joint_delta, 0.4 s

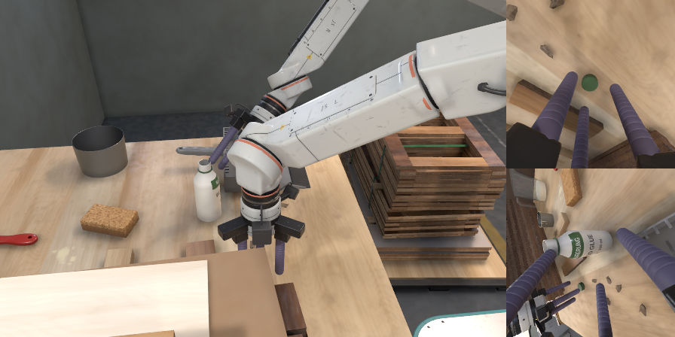R joints 120 39 22 93 69 -9 -100, 766 -253 881, 62 44 -65, 23 -89 -38, 106. L joints 110 -16 16 55 5 -64 101, 719 -19 830, 0 0 -100, -83 56 0, 60. Torso joints 726. Camera 780 525 1433, -7 -81 -58, -100 10 -1

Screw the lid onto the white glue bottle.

R426446534416532485498500 L468493486486491528497500
